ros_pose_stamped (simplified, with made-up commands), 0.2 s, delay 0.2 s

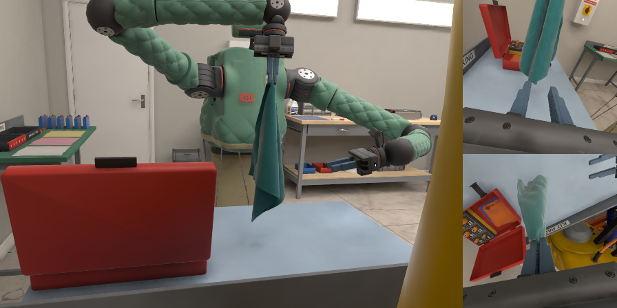R 671 -113 493, 29 -8 -95, 27 96 0, 3. L 695 93 240, -15 -96 -24, -99 16 0, 30. Base. Camera 1623 -450 504, -95 23 -22, 22 97 4
right_pose: {position: {x: 0.6709, y: -0.1133, z: 0.4928}, orientation: {x: 0.137, y: 0.978, z: -0.022, w: 0.153}}
right_gripper: {position: 0.0025}
left_pose: {position: {x: 0.6949, y: 0.0928, z: 0.2399}, orientation: {x: 0.511, y: -0.598, z: 0.401, w: 0.469}}
left_gripper: {position: 0.0300}
base: {forward: 0.0000, left: 0.0000, turn_left: 0.000}

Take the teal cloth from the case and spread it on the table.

right_pose: {position: {x: 0.6702, y: -0.1129, z: 0.4924}, orientation: {x: 0.115, y: 0.981, z: -0.019, w: 0.158}}
right_gripper: {position: 0.0002}
left_pose: {position: {x: 0.6950, y: 0.0926, z: 0.2399}, orientation: {x: 0.511, y: -0.598, z: 0.401, w: 0.469}}
